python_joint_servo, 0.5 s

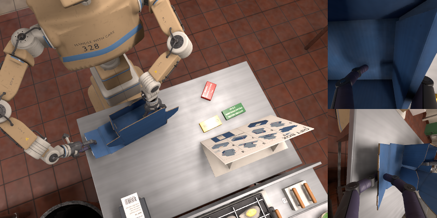R joints 87 50 -121 76 -31 40 38, 420 -274 852, -1 67 -74, -1 74 67, 5, tips 0 -13 145, 0 9 145. L joints 91 1 -114 83 -62 -11 83, 434 74 838, 24 -3 -97, -1 100 -3, 68, tips 0 44 146, 0 -41 147. Torso joints 517. Base. Camera 777 -82 2081, -27 16 -95, 48 88 1
right.servo_j([1.514, 0.864, -2.117, 1.331, -0.540, 0.706, 0.668])
right.gripper.move(0.005)
right.move_thumb(0.000, -0.013, 0.145)
right.move_index(0.000, 0.009, 0.145)
left.servo_j([1.580, 0.024, -1.993, 1.445, -1.086, -0.196, 1.443])
left.gripper.move(0.068)
left.move_thumb(0.000, 0.044, 0.146)
left.move_index(0.000, -0.041, 0.147)
torso.move(0.517)
base.move(0.000, 0.000, 0.000)

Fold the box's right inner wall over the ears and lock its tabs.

right.servo_j([1.516, 0.864, -2.117, 1.330, -0.541, 0.707, 0.668])
right.gripper.move(0.000)
right.move_thumb(0.000, -0.003, 0.143)
right.move_index(0.000, -0.002, 0.142)
left.servo_j([1.561, -0.021, -2.015, 1.389, -1.102, -0.191, 1.443])
left.gripper.move(0.077)
left.move_thumb(0.000, 0.040, 0.146)
left.move_index(0.000, -0.052, 0.149)
